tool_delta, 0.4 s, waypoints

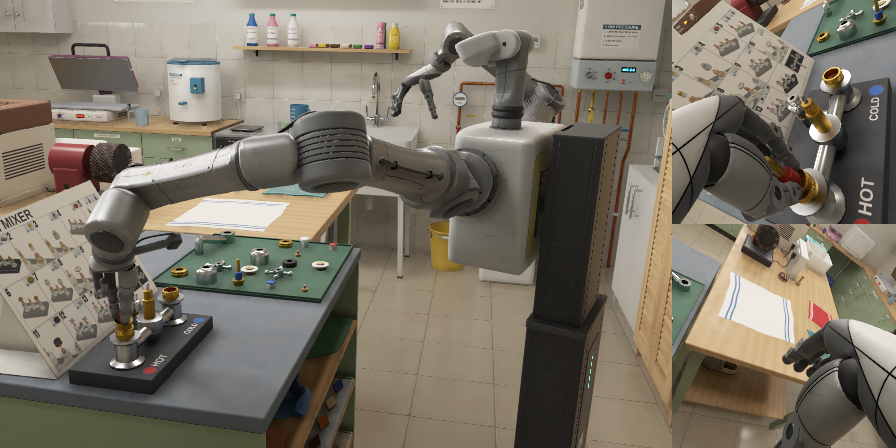R 232 227 1919, 0 100 0, -86 0 52, 104, tips 9 -10 133, 25 112 135, 7 113 135, -11 113 131. L -361 476 1042, -1 100 6, 48 6 -87, 9, tips 17 -39 134, 26 -64 135, 6 -63 135, -11 -47 60. Base. Camera 1464, 0 28 96, 100 -2 0

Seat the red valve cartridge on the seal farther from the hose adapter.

R500500500 L500501507500500500491t496479492i498512495m500508496r500501500 B500500500
